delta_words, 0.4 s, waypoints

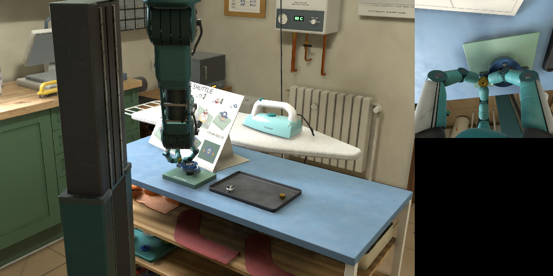R -93 633 1585, 0 100 1, 24 1 -97, 20, tips 0 -19 136, 15 9 136, -16 9 136. Base. Camera 691, 0 32 95, 100 -1 0

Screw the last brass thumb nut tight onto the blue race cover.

R right 9 up 20 near 5 tipaway 0 open 6t500497500i503502500m497502500 B500500500
